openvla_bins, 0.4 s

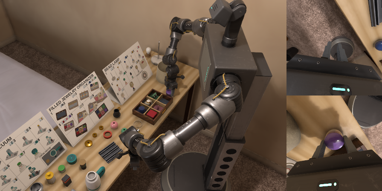R 200 -28 1966, -1 70 71, 43 64 -63, 57. L -44 381 1422, -1 70 71, -1 -71 70, 20. Base. Camera 1410, 1 -70 -71

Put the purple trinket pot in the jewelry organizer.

128 117 117 128 128 128 118 128 128 128 128 128 128 46 128 128 128
